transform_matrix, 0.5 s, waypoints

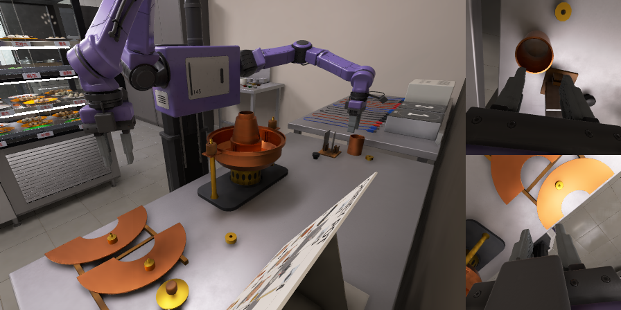R 377 -439 224, 0 0 -100, -44 -90 0, 36. L 507 482 121, 0 0 -100, 17 -98 0, 50. Base. Camera 928 -561 455, -70 59 -41, 65 76 -2
right matrix: 0.898 -0.440 0.001 0.377 -0.440 -0.898 -0.001 -0.439 0.002 0.001 -1.000 0.224; gripper: 0.036
left matrix: 0.985 0.173 0.002 0.507 0.173 -0.985 -0.002 0.482 0.002 0.002 -1.000 0.121; gripper: 0.050
base: 0.000 0.000 0.000

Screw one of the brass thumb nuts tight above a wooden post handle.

right matrix: 0.898 -0.440 0.000 0.378 -0.440 -0.898 -0.001 -0.439 0.001 0.001 -1.000 0.224
left matrix: 0.986 0.165 0.002 0.596 0.165 -0.986 -0.002 0.479 0.002 0.002 -1.000 0.089
